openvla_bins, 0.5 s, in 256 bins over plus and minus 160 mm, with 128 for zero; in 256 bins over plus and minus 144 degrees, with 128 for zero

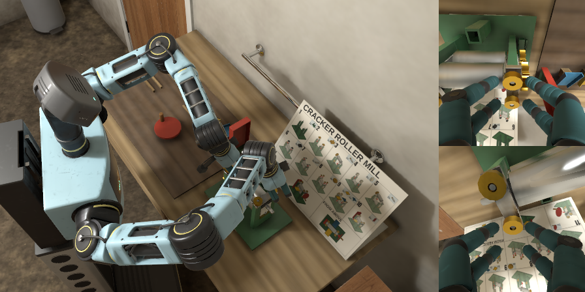R 173 122 1256, 33 46 82, -28 -79 55, 34, tips 18 -25 131, 19 26 131, -19 24 131, -19 -23 130. L 41 53 1306, 28 37 89, -60 -66 46, 34, tips 18 26 131, 19 -25 131, -19 -23 130, -19 24 131. Base. Camera 2119, -1 -57 -82

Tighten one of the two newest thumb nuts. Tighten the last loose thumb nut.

124 122 131 128 111 104 76 128 128 128 128 128 128 128 128 128 128 127 128 122 124 130 128 111 104 78 128 128 128 128 128 128 128 127 128 128 128 128 128 128 128
